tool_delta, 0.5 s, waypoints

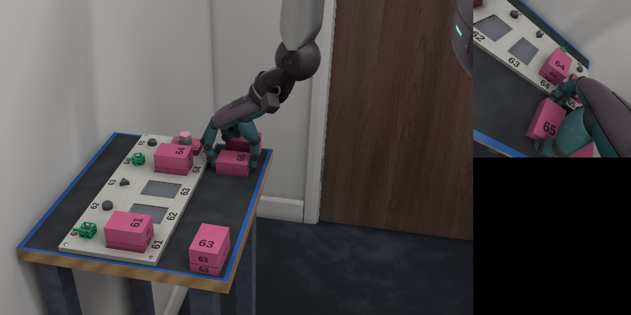R -17 561 886, 0 100 0, -97 0 23, 56, tips 15 8 125, 24 79 126, 7 79 125, -10 42 56, -22 42 51. Base. Camera 572, -1 53 85, 100 1 0

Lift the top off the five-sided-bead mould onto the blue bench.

R500498491500500500513t500493500i500509500m500509500r500500502l500499502
